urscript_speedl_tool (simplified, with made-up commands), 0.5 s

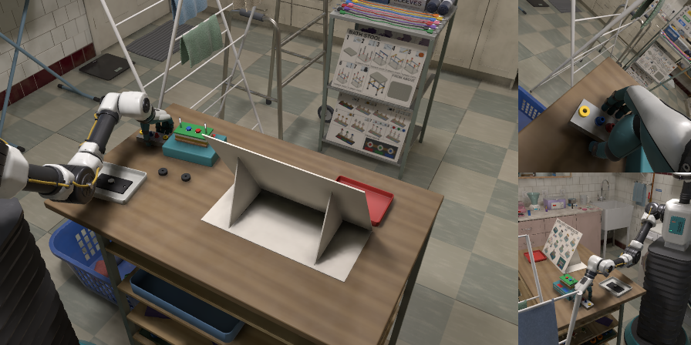R -347 977 1324, -6 100 3, 34 -1 94, 57, tips 15 11 125, 21 83 126, 4 82 125, -13 83 122, -27 82 109. Base. Camera 993, 0 65 76, 100 1 0

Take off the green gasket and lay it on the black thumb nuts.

speedl(in_tool([0.003, 0.000, -0.048, 0.00, 0.00, 0.00]), a=5)
rq_move(71)
set_thumb([0.000, -0.014, 0.000])
set_index([0.000, 0.010, 0.000])
set_middle([0.000, 0.014, 0.000])
set_ring([0.000, 0.014, 0.000])
set_little([0.000, 0.012, 0.000])
set_base([0.000, 0.000, 0.000])
